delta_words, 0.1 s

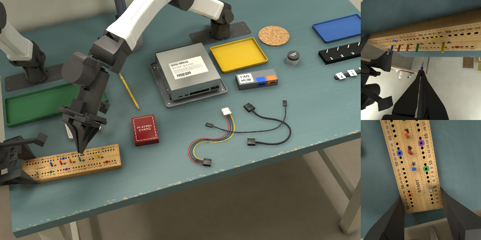R -416 947 660, 23 97 4, 19 0 -98, 70. L -282 887 678, -34 59 -73, 91 2 -41, 3. Camera 1784, -3 76 65, 100 4 0

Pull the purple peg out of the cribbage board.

R right 0 close 10 L left 4 up 23 near 6 tipnear 3 tipleft 2 close 3
